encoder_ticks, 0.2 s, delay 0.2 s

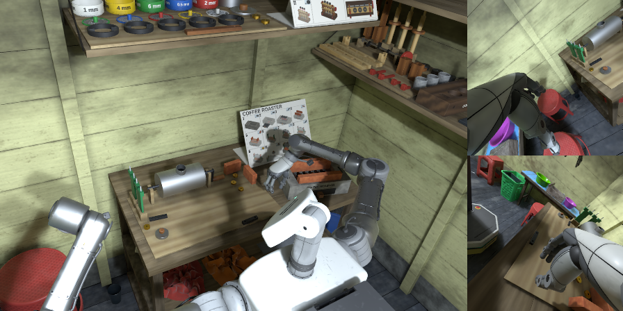R joints 67 74 -63 86 126 -72 -68, 634 -367 116, 1 0 -100, 1 100 0, 36, tips 14 25 134, 25 77 135, 7 77 136, -11 43 71. L joints 10 86 26 129 85 -92 39, 483 469 321, 0 0 -100, -100 0 0, 104, tips 9 10 133, 25 -112 135, 7 -113 135, -11 -113 131. Torso joints 651. Base. Camera -382 492 1202, 70 -43 -58, -48 -88 7
2807,2885,1333,3032,3479,1224,1272,36,14,25,134,25,77,135,7,77,136,-11,43,71,2159,3023,2342,3515,3011,1004,2496,104,9,10,133,25,-112,135,7,-113,135,-11,-113,131,651,0,0,2048

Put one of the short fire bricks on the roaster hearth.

2808,2877,1332,3020,3478,1220,1269,36,14,25,134,25,77,135,7,78,136,-11,43,72,2165,3028,2327,3510,3009,1011,2496,104,9,10,133,25,-112,135,7,-113,135,-11,-113,131,651,30,-1,2049
